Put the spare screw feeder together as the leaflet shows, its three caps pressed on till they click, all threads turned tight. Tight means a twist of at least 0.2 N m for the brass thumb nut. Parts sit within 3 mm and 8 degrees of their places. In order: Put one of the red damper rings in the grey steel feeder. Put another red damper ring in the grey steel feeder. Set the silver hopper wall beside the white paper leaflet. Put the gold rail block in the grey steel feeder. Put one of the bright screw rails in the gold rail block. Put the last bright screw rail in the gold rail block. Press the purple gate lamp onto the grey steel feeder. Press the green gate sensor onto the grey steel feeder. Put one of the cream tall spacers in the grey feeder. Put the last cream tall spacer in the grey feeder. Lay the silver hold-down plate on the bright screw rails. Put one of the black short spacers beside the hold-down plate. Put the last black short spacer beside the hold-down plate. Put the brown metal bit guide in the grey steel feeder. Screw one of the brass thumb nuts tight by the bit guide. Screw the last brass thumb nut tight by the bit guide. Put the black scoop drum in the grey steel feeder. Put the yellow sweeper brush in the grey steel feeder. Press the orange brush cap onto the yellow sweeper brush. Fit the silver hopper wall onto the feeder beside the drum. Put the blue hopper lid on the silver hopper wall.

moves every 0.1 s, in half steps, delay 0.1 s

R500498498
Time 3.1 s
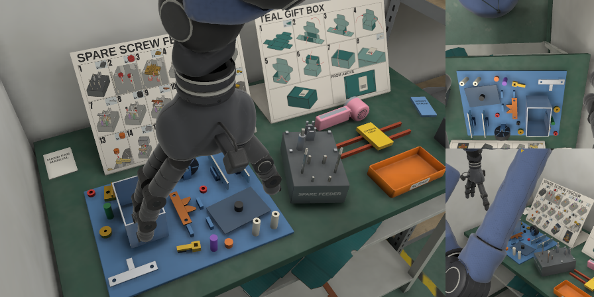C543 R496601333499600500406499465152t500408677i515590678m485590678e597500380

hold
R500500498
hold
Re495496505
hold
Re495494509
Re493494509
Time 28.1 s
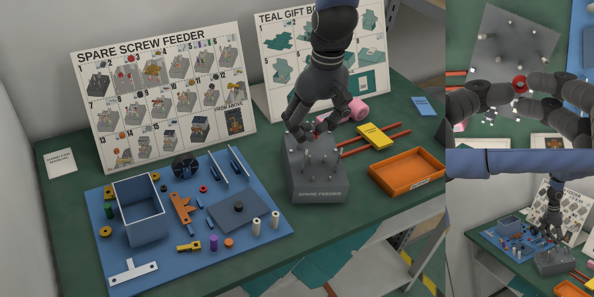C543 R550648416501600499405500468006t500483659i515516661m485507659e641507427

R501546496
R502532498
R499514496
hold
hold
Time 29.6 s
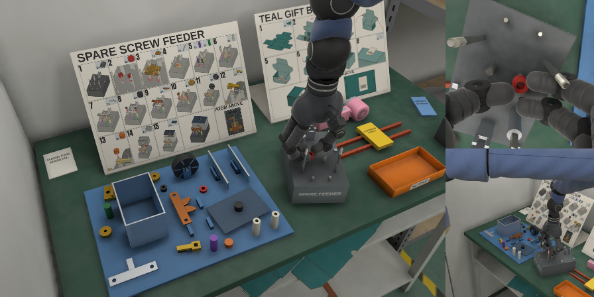C543 R550660416500600497405499468006t500483659i515516661m485507659e640515426

hold
hold
hold
R500502498
R500508498
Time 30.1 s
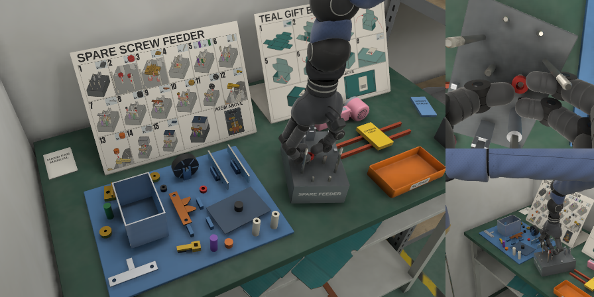C543 R550660416500600498405499468005t500483659i515515660m485506659e640515426

R500512498
R500512498
R499510496
R499506496
R500504498
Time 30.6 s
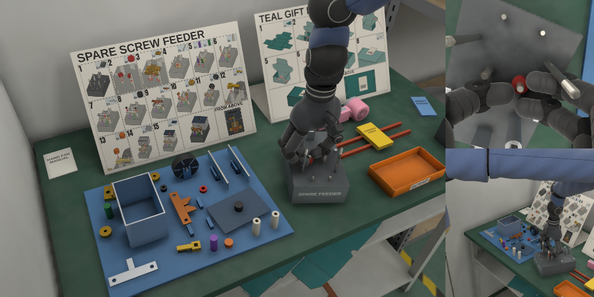C543 R550664416500600497405499468005t500483659i515515660m485506659e639517427

R500502498
R500500498
hold
R500498498
hold
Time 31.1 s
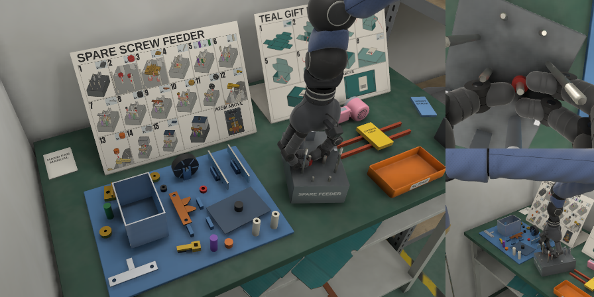C543 R550665416500600497405499468005t500483659i515515660m485506659e639518427

hold
Rt500502499i500497498
Rt500501500i500499500
Rt500499500i500501500m500501500
Rt500497500i500502500m500503500
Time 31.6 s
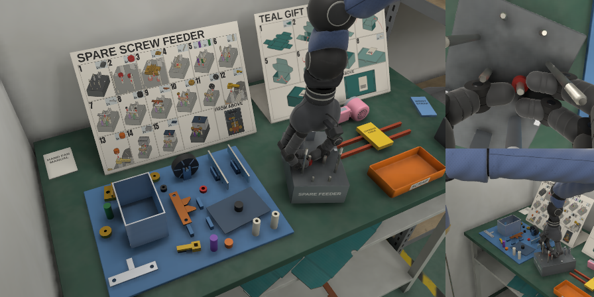C543 R550665416500600497405499468006t500483659i515516660m485506659e639518427

Rt500496500i500504500m500504500
Rt500495500i500505500m500505500
Rt500488501i500511500m500517501
Rt500479501i500518504m500524502
Rt500478501i500513500
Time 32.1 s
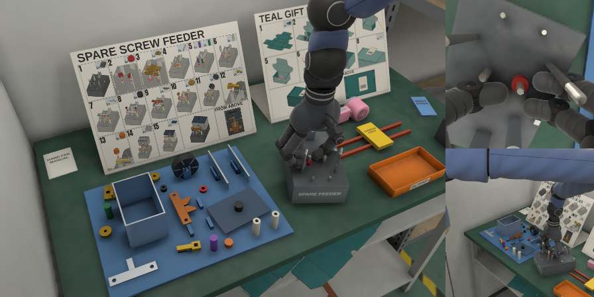C543 R550665416500600498405499468033t500470659i515528661m485523660e639518427

R501498496t500483501
Rt500490501
Rm500502500
Rt500498502
Rt500501502
R500498498t500503502
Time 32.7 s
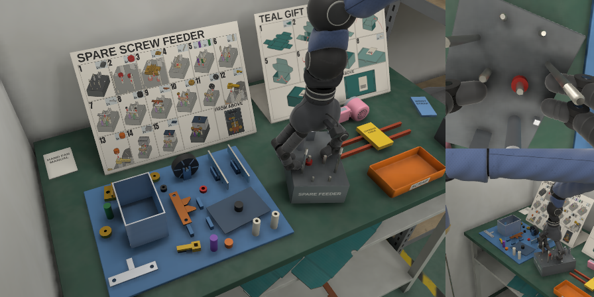C543 R550665416500600498405500468058t500455660i515535660m485535661e639518427

R500488498t500504502
R500476498t500505502
R502460498t500506498e512482498
R501446496t500505497e512474498
R499430496e520468497
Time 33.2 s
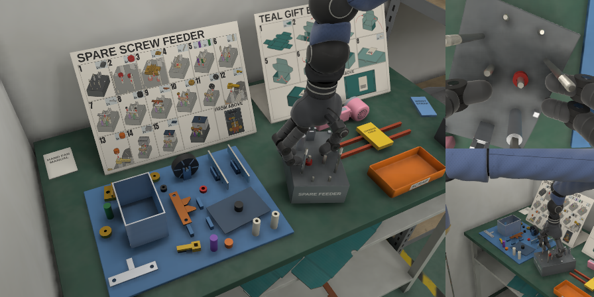C543 R550658416500600498405499468051t500462661i515535660m485535661e641513426

R497420496
R494410497
R486410498
R453432496504504497500
R416460493505506495500e408478518
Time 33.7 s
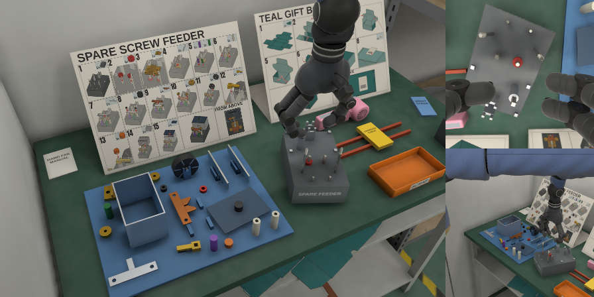C543 R547636416499600498405499468049t500463659i515535660m485535661e643505426

R398482492507508495500e384482520
R396496492510508497500e383492514
R404514493512508496500
R414530493512508498500
R430554491510508499500
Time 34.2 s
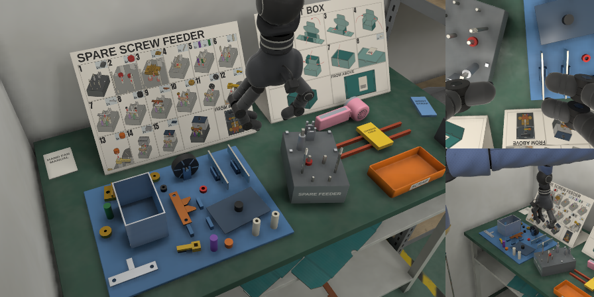C543 R520636415503600506403505476049t500463659i515535660m485535661e610504429

R447572493510508499500
R465580495510506501500e439550494
R479578497508504501500e457546494
R492566497e477544495
R497554496502502502500e487538496
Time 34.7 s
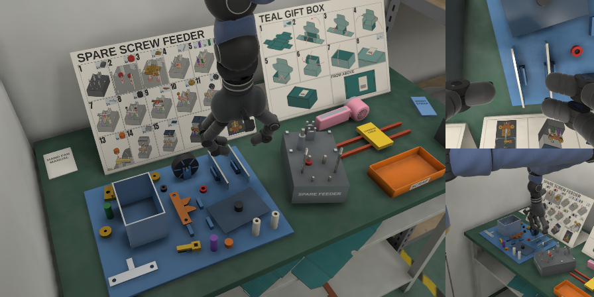C543 R509656414506599513402508482049t500463659i515535660m485535661e593516428

R501540496
R502526498
R502514498
R500502498
hold
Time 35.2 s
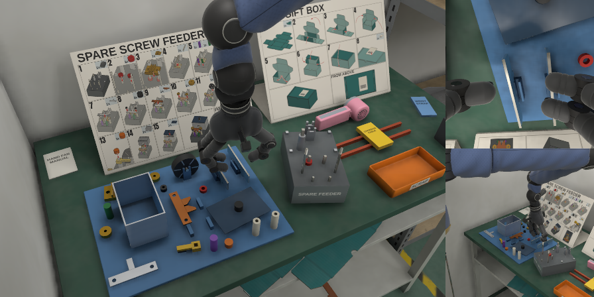C543 R508665414505599513402507483049t500463659i515535660m485535661e591520427

hold
Rt500499503i500504507m500505507
Rt500494512i500511517m500511517
Rt500481517i500520516m500520516
Rt500477512i500518507m500518507
Rt500479505i500517502m500517502
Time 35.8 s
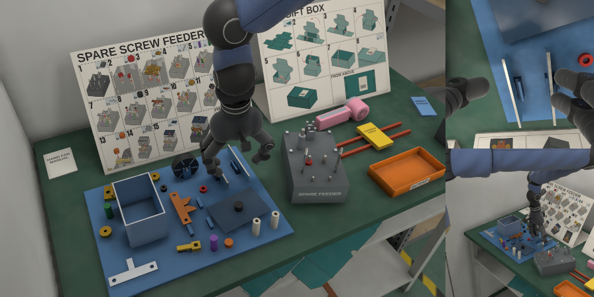C543 R509665414505599514402507483086t500446675i515554677m485554678e592520427

hold
hold
Rt500498500
R500500498m500501500
R497508496
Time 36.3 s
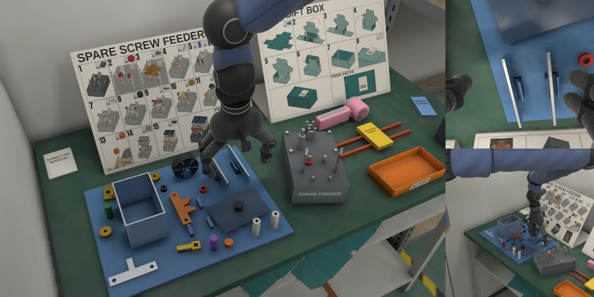C543 R509665414505599514402507483109t500433677i515565678m485565678e591521427

R496516497
R498522498
R499526496
R499520496
R499512496
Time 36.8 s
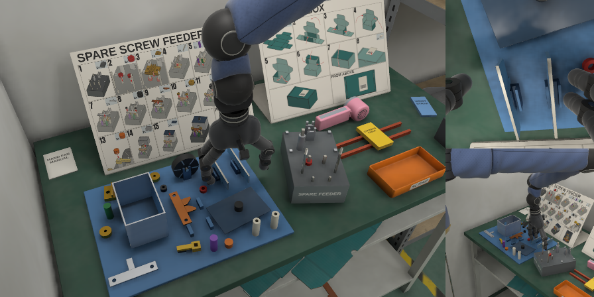C543 R508671414505599513402507483110t500433677i515565678m485565678e590525427

R497506494
R493500491
R490496489
R490496489e488502498
R490498489e488502498
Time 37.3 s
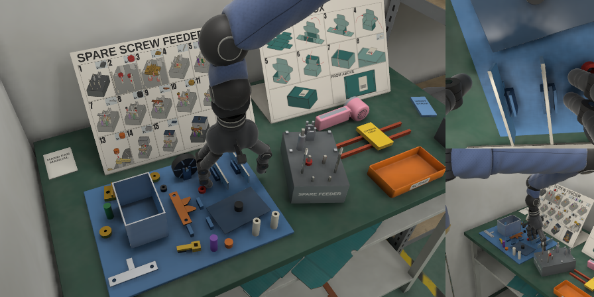C543 R506672413505599514402507483110t500433677i515565678m485565678e587526426

R492498489e494502499
Re496504499
R497496496
hold
hold
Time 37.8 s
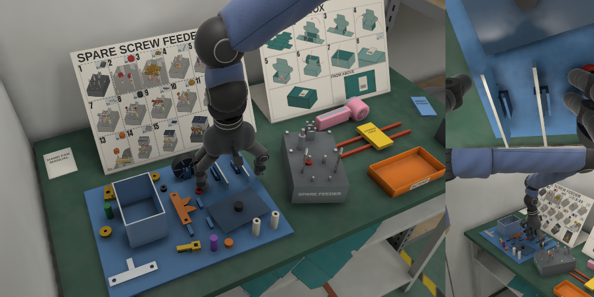C543 R505672412505599514402507483110t500433677i515565678m485565678e586526426

R502490498
R502482498
R502472498
R500464498
R500456498
